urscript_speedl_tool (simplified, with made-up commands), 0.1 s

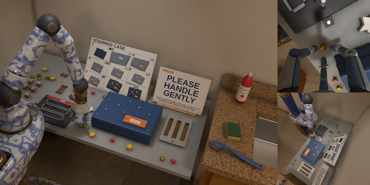R -199 1180 1166, -1 100 0, 97 1 26, 38, tips 0 -27 147, 23 14 147, -23 13 147. Base. Camera 1215, 6 63 77, 100 -9 0

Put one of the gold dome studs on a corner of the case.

speedl(in_tool([-0.002, -0.012, 0.057, 0.00, 0.00, 0.00]), a=5)
rq_move(199)
set_thumb([0.000, 0.032, 0.005])
set_index([-0.021, -0.015, 0.000])
set_middle([0.027, -0.016, -0.001])
set_base([0.000, 0.000, 0.00])
